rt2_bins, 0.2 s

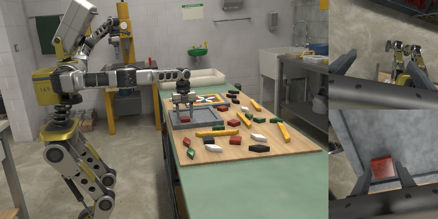R 587 -193 914, 0 0 -100, 100 -6 0, 52. L 281 339 1179, 0 0 -100, 0 -100 0, 110. Base. Camera 351 -1455 1368, 10 95 -31, 99 -13 -8

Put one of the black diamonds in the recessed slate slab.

0 128 128 128 128 128 128 119 128 128 128 128 128 128 0 128 128 128
